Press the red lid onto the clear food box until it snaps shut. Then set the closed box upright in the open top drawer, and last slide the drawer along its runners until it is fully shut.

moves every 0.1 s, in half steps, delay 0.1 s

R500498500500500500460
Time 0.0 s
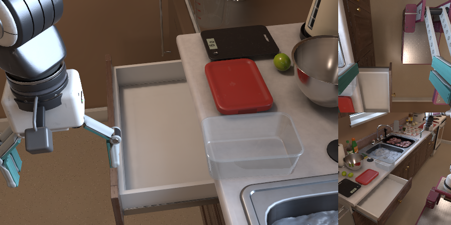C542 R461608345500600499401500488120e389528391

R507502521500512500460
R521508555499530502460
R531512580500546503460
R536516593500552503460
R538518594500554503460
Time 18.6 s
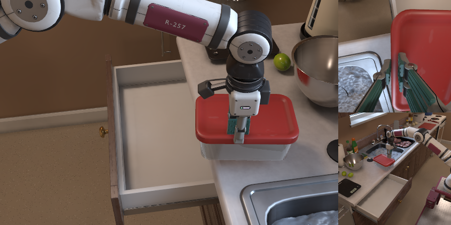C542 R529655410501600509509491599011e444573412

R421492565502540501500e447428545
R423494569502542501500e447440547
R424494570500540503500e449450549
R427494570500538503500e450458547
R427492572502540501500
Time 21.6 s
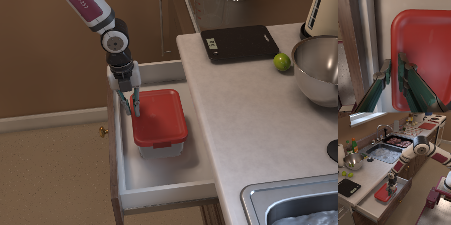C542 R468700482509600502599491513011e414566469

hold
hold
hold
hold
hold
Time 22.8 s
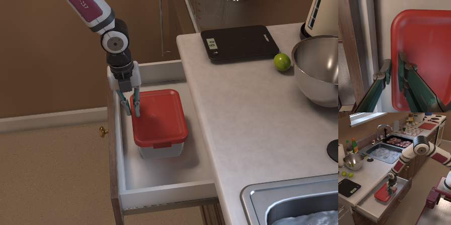C542 R468700481509600501599491513011e414566469

hold
hold
hold
hold
hold
R490458500501500498500
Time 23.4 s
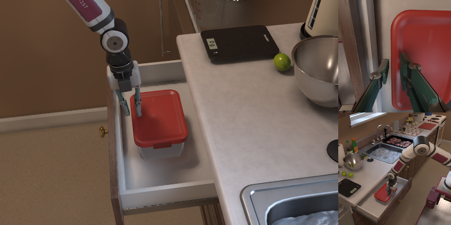C542 R468700481509600501599491513021e414566469

R478424503501500496479
R449430510502500488500
R418464517501500483500
R401486519501500480500
R402502517502500478500
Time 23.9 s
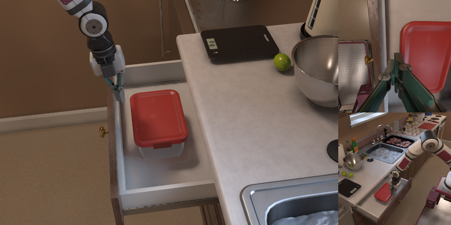C542 R457688484517598502598483513000e400554469

R422534515503500480500
R451566510502500481500
R479590504502500481500
R500598500502500481500
R510590500502500484500e545592543
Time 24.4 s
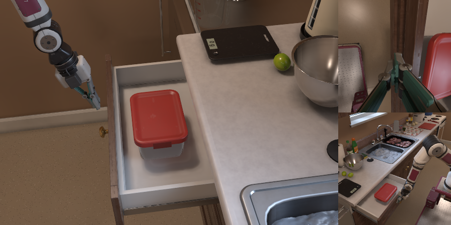C542 R440701488536593504592464512000e394560478

R507572501503500490500e528576535
R503542500e519546518
R502510497e512516502
Re504502498
hold
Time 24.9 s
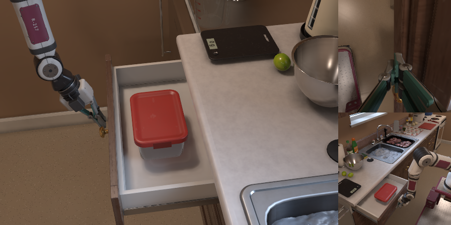C542 R442717488543590505589456511000e401575485

hold
R500498500
R509498502500500497500
R524498501
R542498505501500493500
R555498505501500486500
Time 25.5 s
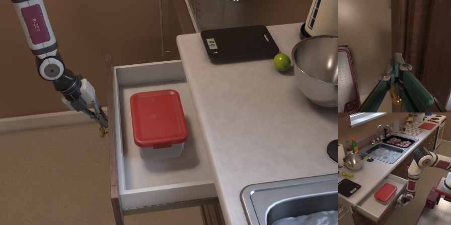C542 R444717488544589505589455512000e402576485

R575498508505500478500
R591498511504500475500
R598498511504500472500
R601498511504500470500
R601496511504500470500
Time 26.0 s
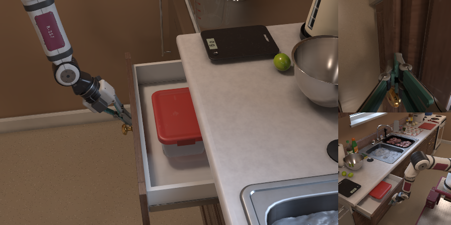C542 R464718491560579508579439510000e405584487

R598496511505500471500
R600498513505500471500
R598500511504500472500e513566510
R597500510504500472500e512568507
R594500511504500472500
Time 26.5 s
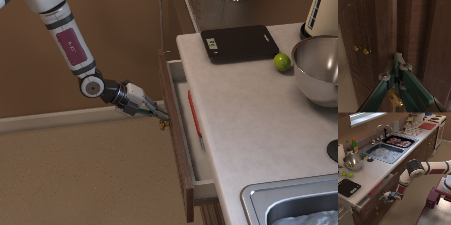C542 R491718494579560510559420508000e410600490

R587498510503500477500
R575498508502500484500
R563498507502500491500
R547498504
R535496505
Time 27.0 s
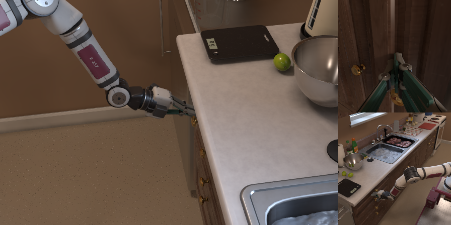C542 R514719497589544511544410506000e415616488

R523496503500500500500
R513498500
R504498498
hold
hold
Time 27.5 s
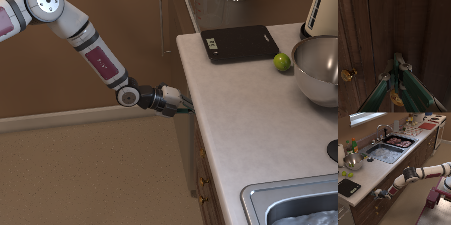C542 R519718498589544511544410506000e418618486

R461494495
R417490488500500500540
R396482486500500500540e448458533
R397472485500500500540
R403460487500500500540
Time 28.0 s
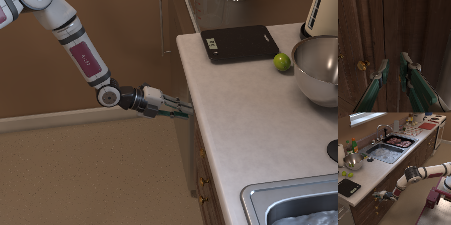C542 R503716495589544511544410506033e412611490

R419458489500502500540
R451472494500502500540
R481488498500500500540
R497496498500500500527
hold
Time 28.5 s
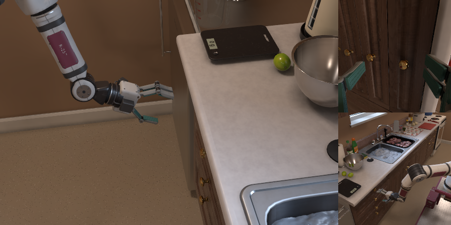C542 R489710494589544511544410506113e403601494

hold
R498498499
hold
hold
hold
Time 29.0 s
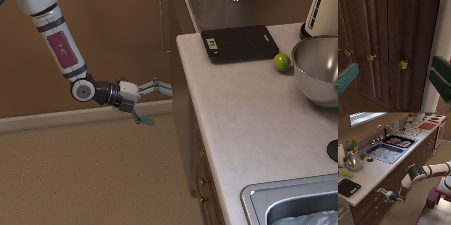C542 R489710494589544511544410506120e403601494

R498496499
hold
hold
hold
hold
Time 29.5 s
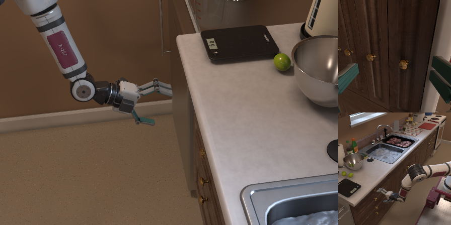C542 R489710494589544511544410506120e403601494

done
